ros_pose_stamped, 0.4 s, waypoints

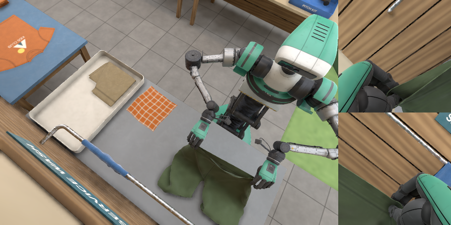R 604 -189 246, 52 5 -86, 85 7 52, 0, tips 16 49 121, 20 60 126, 3 56 125, -13 51 122, -28 53 109. L 604 142 250, 51 2 -86, -86 -4 -51, 0, tips 13 -49 121, 22 -53 125, 2 -55 125, -12 -48 122, -27 -50 109. Base. Camera 925 -212 1234, -37 -18 -91, -56 83 6
right_pose: {position: {x: 0.6044, y: -0.1894, z: 0.2456}, orientation: {x: 0.651, y: 0.710, z: 0.200, w: 0.180}}
right_gripper: {position: 0.0000}
right_thumb: {thumb_x: 0.0157, thumb_y: 0.0488, thumb_z: 0.1206}
right_index: {index_x: 0.0203, index_y: 0.0599, index_z: 0.1264}
right_middle: {middle_x: 0.0032, middle_y: 0.0563, middle_z: 0.1246}
right_ring: {ring_x: -0.0125, ring_y: 0.0510, ring_z: 0.1219}
right_little: {little_x: -0.0279, little_y: 0.0529, little_z: 0.1093}
left_pose: {position: {x: 0.6036, y: 0.1418, z: 0.2502}, orientation: {x: -0.697, y: 0.667, z: -0.182, w: 0.190}}
left_gripper: {position: 0.0000}
left_thumb: {thumb_x: 0.0132, thumb_y: -0.0486, thumb_z: 0.1206}
left_index: {index_x: 0.0222, index_y: -0.0533, index_z: 0.1253}
left_middle: {middle_x: 0.0021, middle_y: -0.0552, middle_z: 0.1254}
left_ring: {ring_x: -0.0124, ring_y: -0.0483, ring_z: 0.1219}
left_little: {little_x: -0.0272, little_y: -0.0500, little_z: 0.1093}
base: {forward: 0.0000, left: 0.0000, turn_left: 0.000}

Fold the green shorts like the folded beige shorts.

right_pose: {position: {x: 0.5697, y: -0.1906, z: 0.2111}, orientation: {x: 0.653, y: 0.710, z: 0.198, w: 0.174}}
right_thumb: {thumb_x: 0.0203, thumb_y: 0.0757, thumb_z: 0.1042}
right_index: {index_x: 0.0197, index_y: 0.0339, index_z: 0.1151}
right_middle: {middle_x: 0.0044, middle_y: 0.0482, middle_z: 0.1202}
right_ring: {ring_x: -0.0125, ring_y: 0.0519, ring_z: 0.1220}
right_little: {little_x: -0.0278, little_y: 0.0529, little_z: 0.1093}
left_pose: {position: {x: 0.5699, y: 0.1429, z: 0.2164}, orientation: {x: -0.699, y: 0.667, z: -0.178, w: 0.187}}
left_thumb: {thumb_x: 0.0197, thumb_y: -0.0761, thumb_z: 0.1033}
left_index: {index_x: 0.0191, index_y: -0.0324, index_z: 0.1147}
left_middle: {middle_x: 0.0044, middle_y: -0.0432, middle_z: 0.1191}
left_ring: {ring_x: -0.0124, ring_y: -0.0491, ring_z: 0.1220}
left_little: {little_x: -0.0271, little_y: -0.0510, little_z: 0.1093}
base: {forward: -0.0001, left: 0.0000, turn_left: 0.000}
